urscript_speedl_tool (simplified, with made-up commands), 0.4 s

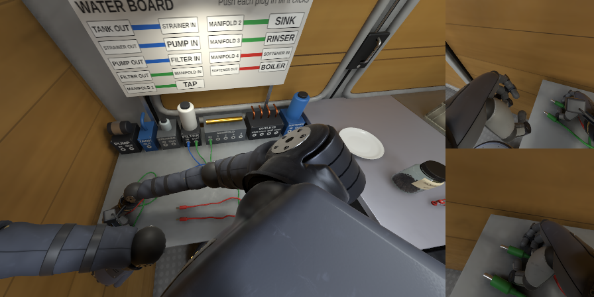R -434 704 84, -2 87 -50, -100 0 4, 14, tips 18 27 107, 17 67 108, 6 43 74, -10 40 66, -21 38 59. L -311 540 10, -38 87 33, 65 0 76, 14, tips 18 -26 106, 17 -67 107, 6 -44 75, -10 -40 66, -21 -39 60. Base. Head -49 54. Camera 702, 0 81 58, 100 0 0

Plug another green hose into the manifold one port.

right: speedl(in_tool([0.000, 0.000, 0.000, 0.00, 0.00, 0.00]), a=5)
right: rq_move(237)
right: set_thumb([0.000, 0.013, 0.000])
right: set_index([0.000, -0.013, 0.000])
right: set_middle([0.000, 0.000, 0.000])
right: set_ring([0.000, 0.000, 0.000])
right: set_little([0.000, 0.000, 0.000])
left: speedl(in_tool([0.000, 0.000, 0.000, 0.00, 0.00, 0.00]), a=5)
left: rq_move(217)
left: set_thumb([0.000, 0.000, 0.000])
left: set_index([0.000, 0.000, 0.000])
left: set_middle([0.000, 0.000, 0.000])
left: set_ring([0.000, 0.000, 0.000])
left: set_little([0.000, 0.000, 0.000])
set_base([0.000, 0.000, 0.000])
set_head([0.00, 0.00])
